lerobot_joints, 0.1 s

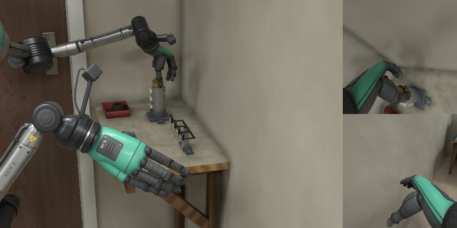R joints 8 23 4 141 11 -82 89, 494 -243 248, 65 50 -57, 58 -81 -6, 96, tips 15 -12 123, 21 106 124, 4 106 125, -13 107 122, -28 104 102. L joints 42 55 -16 73 28 -78 46, 565 578 135, 1 0 -100, -62 -78 -1, 51, tips 23 -14 124, 24 -80 125, 6 -80 125, -10 -40 66, -22 -39 59. Torso joints 270. Base. Camera 433 -1108 692, 8 92 -37, 100 -9 0
{"right_j1.pos": 7.5, "right_j2.pos": 23.2, "right_j3.pos": 4.1, "right_j4.pos": 140.8, "right_j5.pos": 10.7, "right_j6.pos": -82.2, "right_j7.pos": 88.9, "right_grip.pos": 100, "right_thumb_x.pos": 14.9, "right_thumb_y.pos": -12.0, "right_thumb_z.pos": 123.1, "right_index_x.pos": 21.1, "right_index_y.pos": 105.7, "right_index_z.pos": 124.2, "right_middle_x.pos": 3.9, "right_middle_y.pos": 106.3, "right_middle_z.pos": 125.3, "right_ring_x.pos": -12.5, "right_ring_y.pos": 106.7, "right_ring_z.pos": 121.6, "right_little_x.pos": -28.1, "right_little_y.pos": 104.4, "right_little_z.pos": 102.2, "left_j1.pos": 42.5, "left_j2.pos": 54.6, "left_j3.pos": -16.1, "left_j4.pos": 73.2, "left_j5.pos": 28.0, "left_j6.pos": -77.7, "left_j7.pos": 46.4, "left_grip.pos": 53, "left_thumb_x.pos": 23.4, "left_thumb_y.pos": -14.2, "left_thumb_z.pos": 124.2, "left_index_x.pos": 23.7, "left_index_y.pos": -79.9, "left_index_z.pos": 125.2, "left_middle_x.pos": 6.4, "left_middle_y.pos": -80.0, "left_middle_z.pos": 125.0, "left_ring_x.pos": -9.8, "left_ring_y.pos": -40.4, "left_ring_z.pos": 66.0, "left_little_x.pos": -21.6, "left_little_y.pos": -39.4, "left_little_z.pos": 59.4, "t1.pos": 269.5, "forward.pos": 0.0, "left.pos": 0.0, "turn_left.pos": 0.0}

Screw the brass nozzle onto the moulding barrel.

{"right_j1.pos": 7.5, "right_j2.pos": 23.1, "right_j3.pos": 3.9, "right_j4.pos": 140.9, "right_j5.pos": 10.5, "right_j6.pos": -82.3, "right_j7.pos": 89.0, "right_grip.pos": 100, "right_thumb_x.pos": 14.9, "right_thumb_y.pos": -12.0, "right_thumb_z.pos": 123.1, "right_index_x.pos": 21.1, "right_index_y.pos": 105.6, "right_index_z.pos": 124.3, "right_middle_x.pos": 3.9, "right_middle_y.pos": 106.3, "right_middle_z.pos": 125.3, "right_ring_x.pos": -12.6, "right_ring_y.pos": 106.7, "right_ring_z.pos": 121.6, "right_little_x.pos": -28.1, "right_little_y.pos": 104.3, "right_little_z.pos": 102.2, "left_j1.pos": 39.2, "left_j2.pos": 58.0, "left_j3.pos": -15.5, "left_j4.pos": 75.5, "left_j5.pos": 31.2, "left_j6.pos": -76.9, "left_j7.pos": 47.1, "left_grip.pos": 60, "left_thumb_x.pos": 15.4, "left_thumb_y.pos": -7.2, "left_thumb_z.pos": 124.2, "left_index_x.pos": 23.7, "left_index_y.pos": -80.1, "left_index_z.pos": 125.2, "left_middle_x.pos": 6.3, "left_middle_y.pos": -80.1, "left_middle_z.pos": 125.0, "left_ring_x.pos": -9.8, "left_ring_y.pos": -39.8, "left_ring_z.pos": 65.7, "left_little_x.pos": -20.9, "left_little_y.pos": -38.8, "left_little_z.pos": 59.3, "t1.pos": 269.8, "forward.pos": 0.0, "left.pos": 0.3, "turn_left.pos": 0.0}
